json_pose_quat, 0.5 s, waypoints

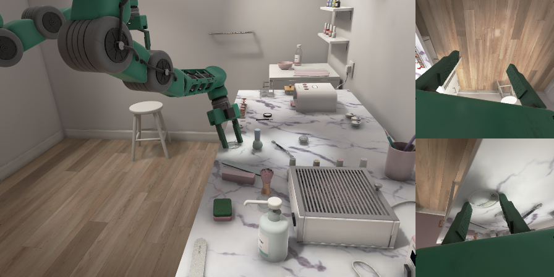R 377 -349 9, -23 -36 -90, 86 -52 -1, 57. L 535 127 309, 0 0 -100, 0 100 0, 104. Base. Camera -554 -678 475, 83 38 -41, 39 -92 -6
{"right": {"position": [0.377, -0.349, 0.009], "rotation": [0.105, 0.849, 0.480, -0.192], "gripper": 0.057}, "left": {"position": [0.535, 0.127, 0.309], "rotation": [0.000, 0.000, -1.000, 0.000], "gripper": 0.104}, "base": [0.000, 0.000, 0.000]}

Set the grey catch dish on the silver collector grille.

{"right": {"position": [0.377, -0.349, 0.015], "rotation": [0.106, 0.850, 0.481, -0.188], "gripper": 0.050}}
